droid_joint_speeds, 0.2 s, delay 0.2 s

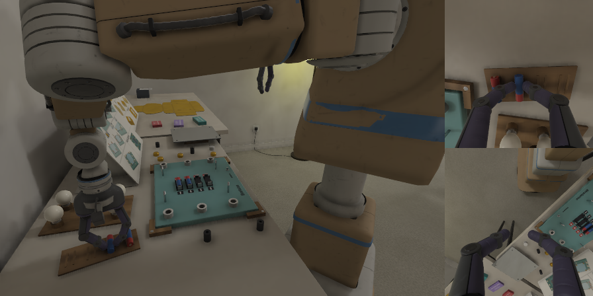R joints 134 30 -116 118 -70 31 85, 341 -225 290, 0 0 -100, 0 100 0, 29, tips 0 -23 146, 0 23 147. L joints 85 47 -116 77 -60 3 2, 407 420 22, 0 0 -100, 49 87 0, 8, tips 0 13 146, 0 -12 146. Torso joints 545. Base. Camera -22 611 425, 51 -77 -39, -83 -56 1

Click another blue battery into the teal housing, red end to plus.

[0.02, 0.00, 0.01, -0.01, -0.01, 0.02, -0.01, 0.77, 0.000, 0.000, 0.000, 0.000, 0.000, 0.000, 0.47, -0.01, -0.14, 0.53, -0.22, 0.05, 0.40, 1.00, 0.000, 0.000, 0.000, 0.000, 0.000, 0.000, -0.007, 0.000, 0.000, 0.00]
